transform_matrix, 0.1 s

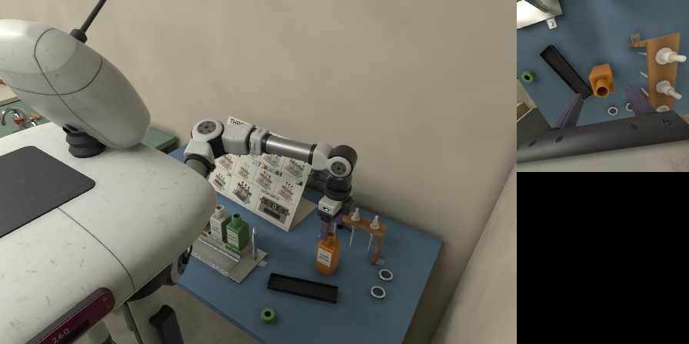R 662 -211 167, 0 1 -100, 100 -3 0, 74. Base. Camera -49 -482 852, 67 49 -56, 59 -81 -1
matrix: 0.027 1.000 -0.003 0.662 1.000 -0.027 0.010 -0.211 0.010 -0.004 -1.000 0.167; gripper: 0.074
base: 0.000 0.000 0.000

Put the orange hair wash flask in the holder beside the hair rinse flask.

matrix: 0.027 1.000 -0.003 0.661 1.000 -0.027 0.009 -0.212 0.009 -0.003 -1.000 0.163
